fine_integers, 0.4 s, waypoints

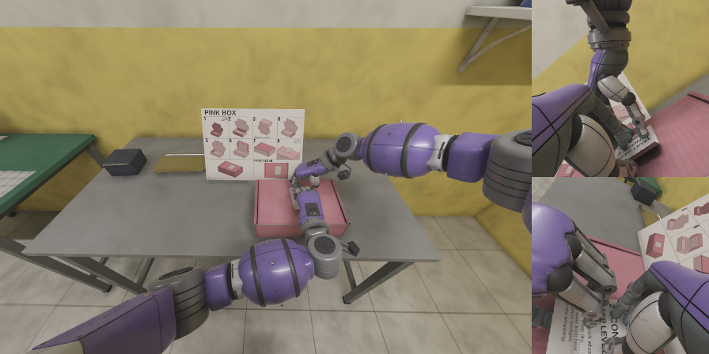R 547 -132 100, -8 -2 -100, 40 92 -5, 24, tips 15 27 125, 21 66 126, 4 65 124, -13 68 122. L 489 -130 109, 62 3 -79, -78 -3 -62, 22, tips 16 -27 124, 21 -64 125, 3 -64 125, -13 -64 121. Base. Head 0 45. Camera 137 0 581, 71 0 -71, 0 -100 0
54665,-13249,10016,-6293,-30048,577,2392,1501,2658,12464,2134,6585,12564,380,6514,12441,-1257,6810,12155,48942,-12953,10895,-18702,17920,-6208,2198,1636,-2694,12420,2052,-6361,12549,342,-6422,12504,-1276,-6365,12136,0,0,0,-21,7844

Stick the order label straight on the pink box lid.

54441,-13520,9109,-6484,-29887,805,3230,1496,2606,12424,2155,7029,12657,391,7678,12845,-1265,6815,12190,47519,-13033,10997,-19758,18956,-4885,2845,1452,-2232,12341,2052,-6564,12535,343,-6528,12508,-1276,-6554,12167,-3,80,0,-31,7847
